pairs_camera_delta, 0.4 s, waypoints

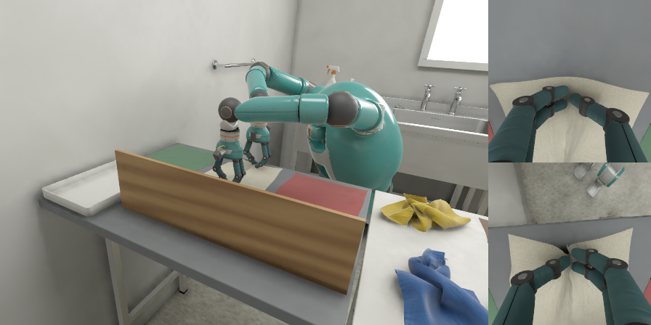R 45 4 1067, -4 93 38, 88 21 -42, 0, tips 0 -7 141, 12 10 143, -12 10 144. L -51 64 908, -5 92 38, -87 -23 43, 1, tips 0 9 141, 12 -9 144, -12 -10 143. Base. Camera 425, 5 -92 -38

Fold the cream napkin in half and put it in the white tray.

R: position x=+0 y=-1 z=-1 thumb thumb_x=+0 thumb_y=+10 thumb_z=-3 index index_x=+0 index_y=-9 index_z=-3 middle middle_x=+0 middle_y=-9 middle_z=-2 | L: position x=+0 y=+0 z=-1 rotation rx=+0.0 ry=-0.6 rz=+0.3 grip=-1 thumb thumb_x=+0 thumb_y=-5 thumb_z=-1 index index_x=+0 index_y=+4 index_z=+0 middle middle_x=+0 middle_y=+4 middle_z=+0 | base forward=+1 left=+0 turn_left=+0.0
